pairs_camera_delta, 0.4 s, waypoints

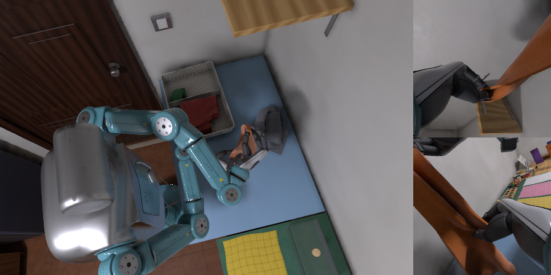R 128 73 1009, 85 -31 43, 48 81 -35, 4, tips 16 33 125, 23 51 126, 6 52 126. L 147 -26 818, -13 -95 27, -99 16 7, 0, tips 16 -36 126, 22 -50 125, 6 -51 126. Base. Camera 2044, -7 -37 -93

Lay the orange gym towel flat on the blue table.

R: position x=-7 y=+22 z=-20 rotation rx=+3.9 ry=-4.1 rz=+0.2 grip=-4 thumb thumb_x=+2 thumb_y=+32 thumb_z=-13 index index_x=-4 index_y=-20 index_z=-9 middle middle_x=-1 middle_y=-10 middle_z=-5 | L: position x=+0 y=+0 z=+0 thumb thumb_x=+2 thumb_y=-31 thumb_z=-14 index index_x=-4 index_y=+20 index_z=-10 middle middle_x=-1 middle_y=+11 middle_z=-6 | base forward=+0 left=+0 turn_left=+0.0
